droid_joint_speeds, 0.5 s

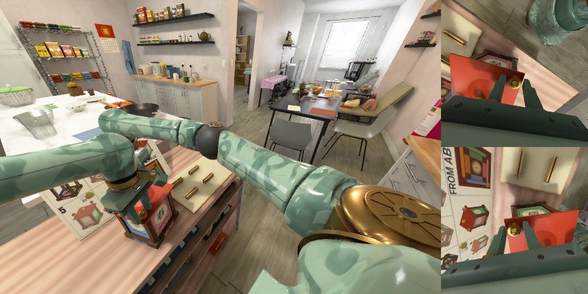R joints 94 12 -81 50 121 -116 -47, 626 -130 189, -1 0 -100, -84 -55 1, 35. L joints 112 -5 -108 75 135 -90 133, 471 -81 190, 1 0 -100, -51 86 0, 35. Torso joints 316. Base. Head -45 33. Camera 138 -63 572, 59 -59 -54, -71 -71 0

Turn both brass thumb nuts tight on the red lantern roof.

[0.03, 0.01, -0.08, 0.00, 0.05, 0.05, 0.12, 0.82, -0.02, 0.00, 0.03, 0.00, -0.02, -0.03, -0.11, 0.81, 0.001, 0.000, 0.000, 0.000, 0.00, 0.00]
